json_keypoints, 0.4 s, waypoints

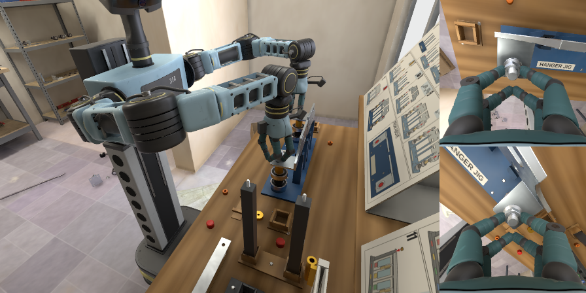R 486 -21 141, 0 0 -100, 75 -66 0, 18, tips 19 -17 130, 19 17 130, -19 5 126, -19 -5 126. L 482 291 141, 0 0 -100, 8 -100 0, 17, tips 19 16 130, 19 -17 130, -19 -5 126, -19 5 126. Base. Camera 616 -557 543, -42 73 -55, 89 44 -10
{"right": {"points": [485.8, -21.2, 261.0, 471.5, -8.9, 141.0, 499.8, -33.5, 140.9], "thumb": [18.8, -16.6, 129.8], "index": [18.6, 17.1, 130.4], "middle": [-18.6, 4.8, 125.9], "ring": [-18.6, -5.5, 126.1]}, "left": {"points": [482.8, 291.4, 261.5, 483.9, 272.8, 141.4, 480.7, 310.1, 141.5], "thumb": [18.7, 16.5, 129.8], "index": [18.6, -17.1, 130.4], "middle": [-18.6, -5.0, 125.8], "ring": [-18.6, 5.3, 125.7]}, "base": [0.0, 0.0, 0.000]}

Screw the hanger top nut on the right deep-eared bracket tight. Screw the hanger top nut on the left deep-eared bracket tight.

{"right": {"points": [479.6, -4.1, 261.4, 480.7, 7.0, 141.4, 477.5, -15.4, 141.5], "thumb": [18.8, -0.6, 123.8], "index": [18.6, -9.8, 118.4], "middle": [-18.6, -9.0, 119.2], "ring": [-18.6, 8.5, 119.5]}, "left": {"points": [489.1, 307.6, 261.4, 480.5, 301.3, 141.4, 498.6, 314.7, 141.5], "thumb": [18.7, 0.5, 122.8], "index": [18.6, 8.9, 117.4], "middle": [-18.6, 6.8, 119.0], "ring": [-18.6, -6.6, 118.8]}, "base": [0.0, -0.1, 0.000]}
